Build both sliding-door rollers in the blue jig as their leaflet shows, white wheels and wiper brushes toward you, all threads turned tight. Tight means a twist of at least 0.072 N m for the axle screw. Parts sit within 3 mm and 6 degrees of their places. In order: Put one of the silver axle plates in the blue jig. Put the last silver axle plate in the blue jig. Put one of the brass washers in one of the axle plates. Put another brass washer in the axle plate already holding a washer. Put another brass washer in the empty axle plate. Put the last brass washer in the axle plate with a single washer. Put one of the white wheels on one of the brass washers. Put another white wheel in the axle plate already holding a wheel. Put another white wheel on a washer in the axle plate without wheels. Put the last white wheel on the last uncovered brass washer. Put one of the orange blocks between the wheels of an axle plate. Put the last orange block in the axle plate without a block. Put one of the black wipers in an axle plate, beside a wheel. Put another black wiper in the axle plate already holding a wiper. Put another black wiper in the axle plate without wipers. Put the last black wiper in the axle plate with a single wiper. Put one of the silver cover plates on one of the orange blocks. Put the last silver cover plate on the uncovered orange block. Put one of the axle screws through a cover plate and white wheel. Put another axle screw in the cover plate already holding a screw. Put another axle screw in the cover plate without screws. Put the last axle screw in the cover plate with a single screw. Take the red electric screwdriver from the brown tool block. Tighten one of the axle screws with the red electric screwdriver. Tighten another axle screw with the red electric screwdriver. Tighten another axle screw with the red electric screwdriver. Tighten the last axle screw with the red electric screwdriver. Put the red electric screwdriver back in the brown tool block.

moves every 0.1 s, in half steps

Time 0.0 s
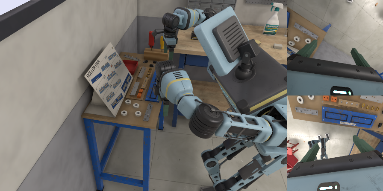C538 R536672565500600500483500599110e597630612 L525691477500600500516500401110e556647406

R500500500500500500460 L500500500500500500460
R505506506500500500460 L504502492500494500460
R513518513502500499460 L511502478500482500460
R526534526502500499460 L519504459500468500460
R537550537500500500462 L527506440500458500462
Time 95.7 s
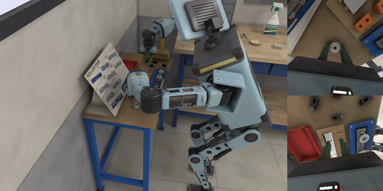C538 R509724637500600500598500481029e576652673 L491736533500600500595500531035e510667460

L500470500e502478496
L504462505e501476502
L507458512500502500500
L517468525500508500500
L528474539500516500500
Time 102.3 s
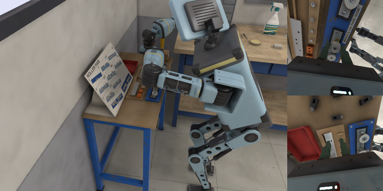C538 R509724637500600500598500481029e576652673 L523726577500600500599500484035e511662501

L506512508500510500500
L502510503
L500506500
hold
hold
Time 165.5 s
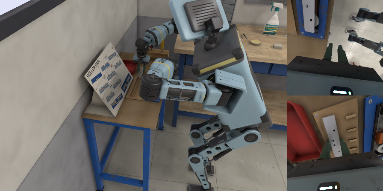C538 R498735626500600502597500477030e562660664 L538723542500600500598500479018e509657470

hold
hold
R500498500
R500486500
R503470500
R510464497
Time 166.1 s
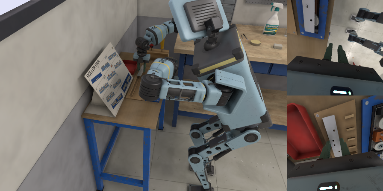C538 R498733626500600502597500477030e562659665 L538723542500600500598500479018e509657470

R524468491e517476509
R550478483499498498500
R575484476
R592490470499498498500
R596494469
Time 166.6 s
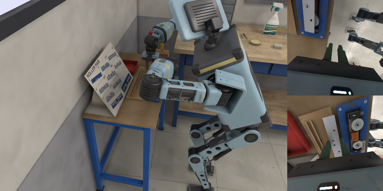C538 R516727620500600501598500478030e570655670 L538723542500600500598500479018e509657470

R586498473499498498500e537492521
R568500479499498498500
R549506484499496498500
R530510489
R513512494
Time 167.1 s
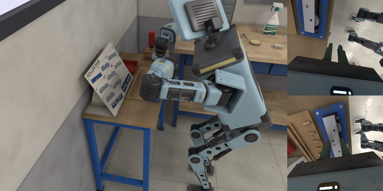C538 R530728616500600500598500480030e577655674 L538723542500600500598500479018e509657470

R504510499
R500506500
hold
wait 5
R500502500
R503504500501500502500
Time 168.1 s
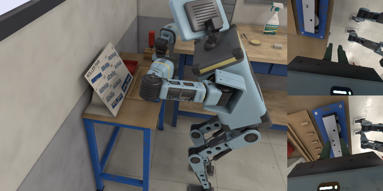C538 R530729616501600500598500480030e577655674 L538723542500600500598500479018e509657470

R503504500
R502506499
R500508500
R498510501
hold
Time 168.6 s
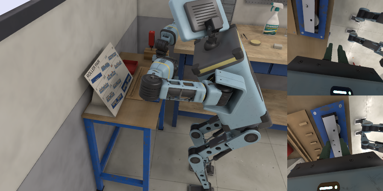C538 R530731616500600501598500480030e577656674 L538723542500600500598500479018e509657470

R500502500
hold
hold
R500502500500500500510
R500502500500500500507
hold
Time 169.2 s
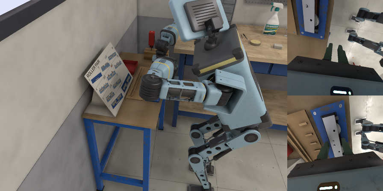C538 R530732616500600501598500480037e577656674 L538723542500600500598500479018e509657470

hold
R500492500
R500478500
R500462500
R501448502
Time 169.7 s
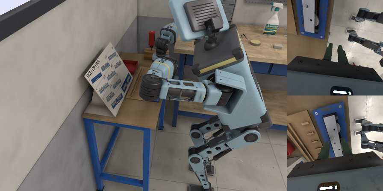C538 R530727616500600501598500480037e578655674 L538723542500600500598500479018e509657470

R500446500e507474497
R502458499e503478495
R502472499502498499513e502482496
R500482500
R498490501500500500500
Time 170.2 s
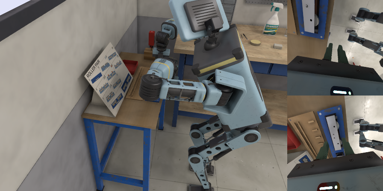C538 R531717616500600502598500481050e579650674 L538723542500600500598500479018e509657470

R500494500
hold
R500500500
hold
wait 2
B501498500
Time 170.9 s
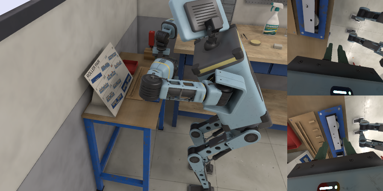C538 R530717616500600501598500481050e579650674 L538723542500600500598500479018e509657470

B505491500
B510483500
B514476501
B516473501
B515473500
